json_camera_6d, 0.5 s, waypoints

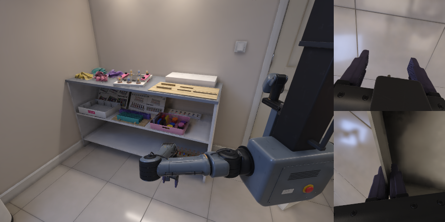R 903 560 1395, -47 85 22, 81 32 49, 10. L 23 489 1089, -1 90 44, 92 18 -35, 76. Base. Camera 1239, 1 -90 -44
{"right": {"position": [0.903, 0.560, 1.395], "rotation": [-0.353, -0.409, 0.841, 0.807, 0.322, 0.495], "gripper": 0.010}, "left": {"position": [0.023, 0.489, 1.089], "rotation": [0.396, -0.398, 0.828, 0.918, 0.184, -0.351], "gripper": 0.076}, "base": [0.000, 0.000, 0.000]}

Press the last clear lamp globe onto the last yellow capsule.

{"right": {"position": [0.902, 0.559, 1.395], "rotation": [-0.353, -0.409, 0.842, 0.807, 0.322, 0.495], "gripper": 0.001}, "left": {"position": [0.023, 0.489, 1.089], "rotation": [0.396, -0.398, 0.828, 0.918, 0.184, -0.351], "gripper": 0.076}, "base": [0.000, 0.000, 0.000]}
